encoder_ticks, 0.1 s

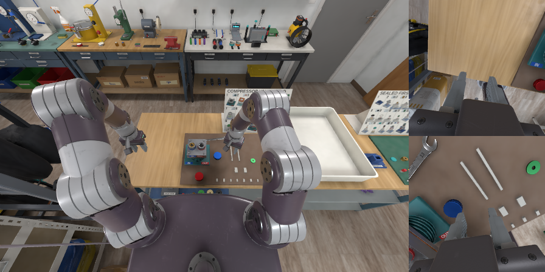R joints -5 31 38 88 1 23 30, 437 -151 119, -1 0 -100, -42 -91 0, 40. L joints 22 15 31 103 1 29 -21, 388 319 215, 2 0 -100, 4 -100 0, 37. Torso joints 856. Base. Head 0 55. Camera 15 1 861, 57 0 -82, 0 -100 0
1986,2402,2481,3049,2058,2313,2386,40,2299,2223,2403,3222,2060,2381,1813,37,856,0,0,2048,2049,2674

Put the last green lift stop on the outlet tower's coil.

2063,2418,2501,3051,2042,2270,2421,40,2298,2223,2403,3222,2059,2381,1815,37,856,0,0,2048,2048,2674
